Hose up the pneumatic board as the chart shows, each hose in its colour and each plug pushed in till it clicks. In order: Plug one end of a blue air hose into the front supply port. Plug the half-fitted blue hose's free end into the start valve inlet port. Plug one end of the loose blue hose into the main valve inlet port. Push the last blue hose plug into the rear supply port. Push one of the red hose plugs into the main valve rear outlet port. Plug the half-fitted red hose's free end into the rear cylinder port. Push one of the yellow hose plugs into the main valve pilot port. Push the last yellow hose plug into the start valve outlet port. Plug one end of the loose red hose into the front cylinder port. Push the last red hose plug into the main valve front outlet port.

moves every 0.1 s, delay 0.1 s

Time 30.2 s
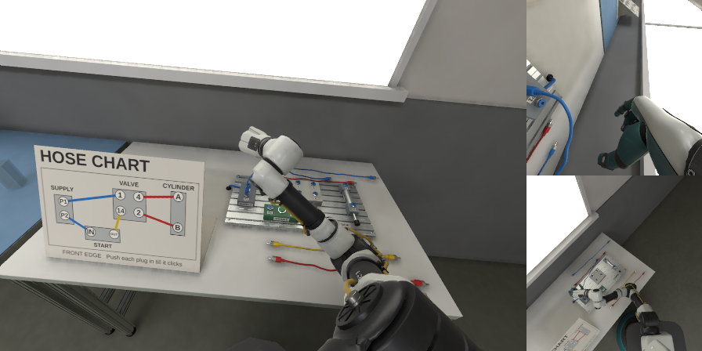C540 R502592394521554582407487533050t515502624i515592626m506543574r490540566l478540559e563614307 E459536

hold
hold
hold
B500498495
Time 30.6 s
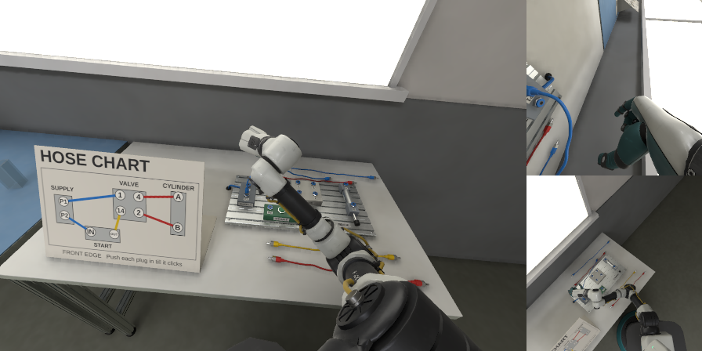C540 R502592395522554581407486535050t515502624i515592626m506543574r490540566l478540559e562614308 E459536

B501492482
B502484464
B502477450
B501474442
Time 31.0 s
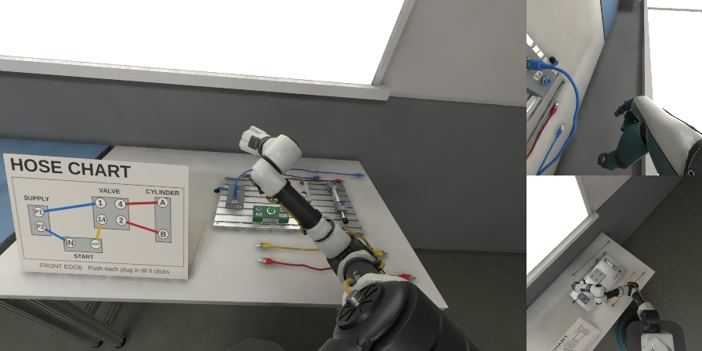C540 R502592395523554581407486535050t515502624i515592626m506543574r490540566l478540559e561614308 E459536

B501474442
R499497497500500500500 B501478450
B501485465
B501493483
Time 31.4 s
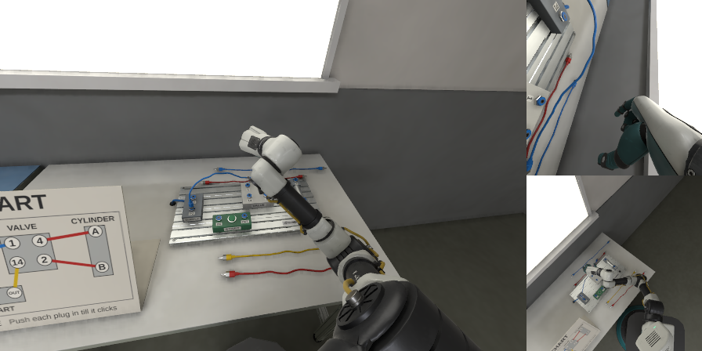C541 R501593394522555581407486535050t515502624i515592626m506543574r490540566l478540559e559614307 E459536

R497497497
hold
R500498499
hold
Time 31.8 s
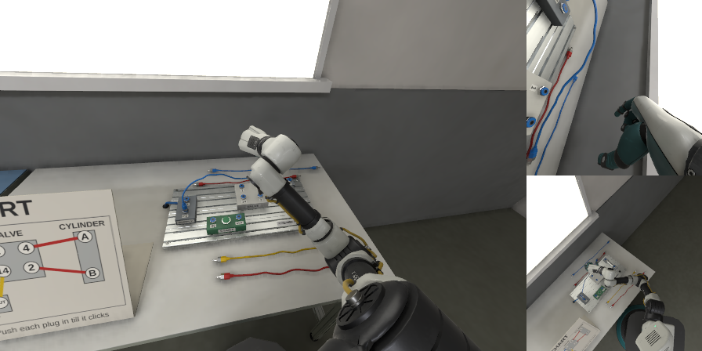C540 R502592395522554581407486535050t515502624i515592626m506543574r490540566l478540559e562615308 E459536

hold
hold
hold
hold
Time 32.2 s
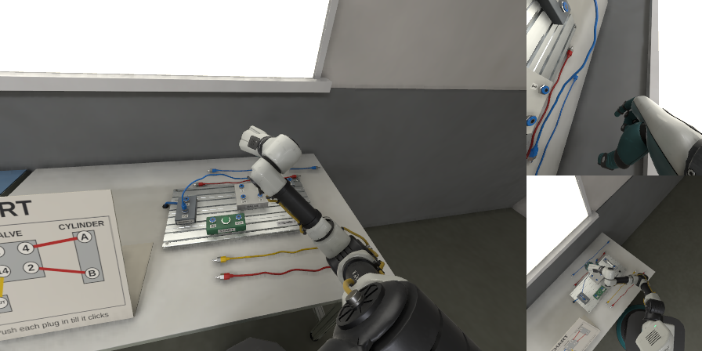C540 R502592395522555581407486535050t515502624i515592626m506543574r490540566l478540559e562614307 E459536

R502502502498504501500
R506507507495508502500
R509515512492512502500
R512519515491514503500
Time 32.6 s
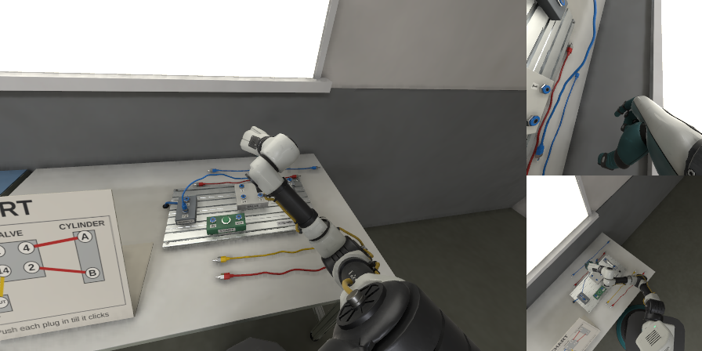C540 R504595397527558577410487542050t515502624i515592626m506543574r490540566l478540559e559615308 E459536

R513524517491516503500
R514525518491516503500
R513527517491516503500
R513526516491515503500
